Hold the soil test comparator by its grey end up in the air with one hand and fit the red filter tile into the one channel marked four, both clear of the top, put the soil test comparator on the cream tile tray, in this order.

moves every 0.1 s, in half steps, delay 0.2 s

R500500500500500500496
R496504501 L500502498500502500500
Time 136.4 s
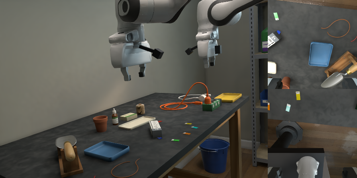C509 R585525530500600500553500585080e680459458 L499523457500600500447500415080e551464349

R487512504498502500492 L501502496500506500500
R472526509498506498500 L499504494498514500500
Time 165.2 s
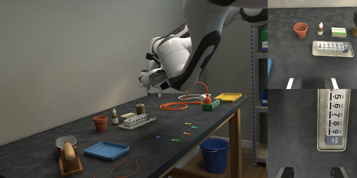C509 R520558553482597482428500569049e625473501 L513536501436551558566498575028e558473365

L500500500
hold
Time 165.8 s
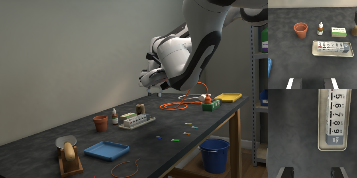C509 R520558553483597481428500569049e626472501 L513536501436551558566498575028e558473365

hold
hold
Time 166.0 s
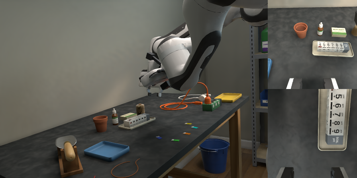C509 R520558553483597481428500569049e626472501 L513536501436551558566498575028e558473365

done
